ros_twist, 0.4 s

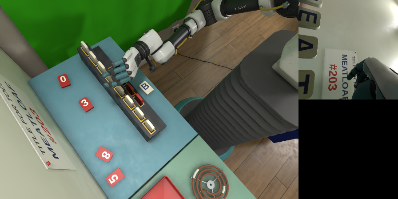R 530 -398 202, 93 -29 -22, 36 79 50, 28, tips 15 17 124, 15 77 125, 6 43 74, -10 40 66, -21 40 59. Base. Camera 651 -127 738, -32 -22 -92, -76 64 11

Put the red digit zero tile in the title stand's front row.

twist: {linear: {x: 0.093, y: -0.029, z: -0.018}, angular: {x: 0.71, y: 0.44, z: -0.25}}
gripper: {position: 0.029}
thumb: {thumb_x: 0.000, thumb_y: 0.000, thumb_z: 0.000}
index: {index_x: 0.000, index_y: 0.000, index_z: 0.000}
middle: {middle_x: 0.000, middle_y: 0.000, middle_z: 0.000}
ring: {ring_x: 0.000, ring_y: 0.000, ring_z: 0.000}
little: {little_x: 0.000, little_y: 0.000, little_z: 0.000}
cmd_vel: {linear: {x: 0.000, y: 0.000}, angular: {z: 0.000}}
